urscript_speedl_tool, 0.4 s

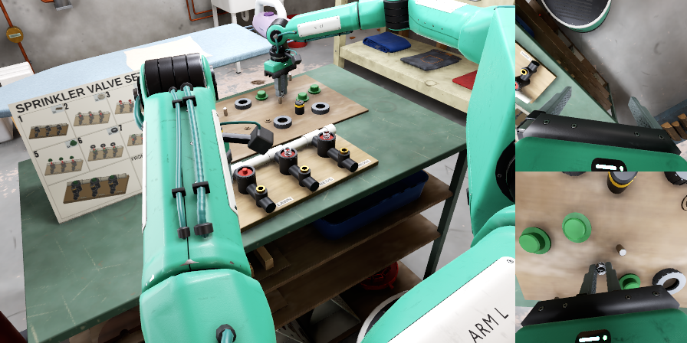R 33 601 1242, -1 100 0, -73 -1 -69, 18. L -104 389 401, 0 100 0, -37 0 -93, 110. Base. Camera 629, -5 61 79, 100 8 0

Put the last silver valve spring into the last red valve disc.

speedl(in_tool([0.005, 0.010, -0.076, 0.00, 0.00, 0.00]), a=5) # right
rq_move(233) # right
speedl(in_tool([0.000, 0.000, 0.000, 0.00, 0.00, 0.00]), a=5) # left
rq_move(0) # left
set_base([0.000, 0.000, 0.000])
